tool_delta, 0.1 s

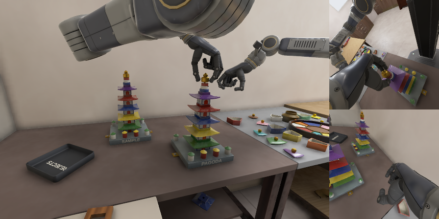R 290 123 698, -21 94 -27, -78 0 62, 24, tips 16 20 106, 17 74 107, 6 44 74, -10 41 66, -22 39 59. L 138 51 542, 0 100 0, -96 -1 28, 29, tips 15 -25 124, 23 -69 126, 6 -69 125, -10 -41 65, -21 -39 59. Camera 334, 0 29 96, 100 -1 0

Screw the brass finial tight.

R500500500500500500501t500499500i500500500m500500500r500500499l500500500 L501501499500500454499t500500500m499501500r500500500l500500500
